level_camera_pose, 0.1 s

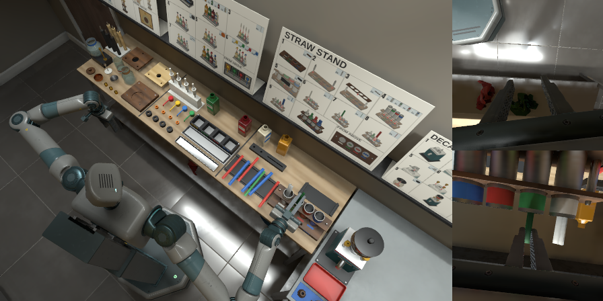R 326 1311 426, 63 19 75, -77 0 64, 11. L -675 1403 873, 0 100 0, -88 0 47, 55. Base. Camera 1488, -1 89 46, 100 2 0
R582828357563519575423500564011 L331851468500600500412500547055 B500500500

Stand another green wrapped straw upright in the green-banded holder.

R582828356563519575423500564000
